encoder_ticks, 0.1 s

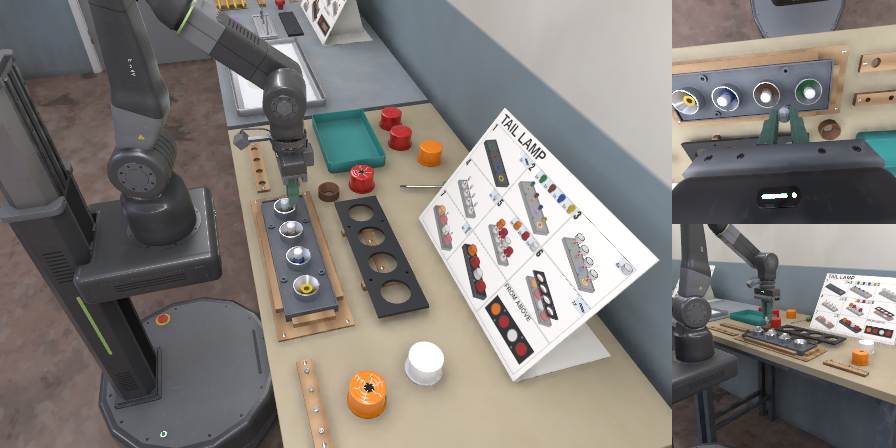R joints 11 13 115 1 52 -11, 345 -119 110, 0 1 -100, 1 100 1, 16. Torso joints 446. Base. Camera 236 -892 760, 18 70 -69, 97 -25 0
2172,2200,3355,2055,2637,1924,16,446,0,0,2048

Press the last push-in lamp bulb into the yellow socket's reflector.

2286,2230,3322,2047,2640,1815,0,446,0,0,2048
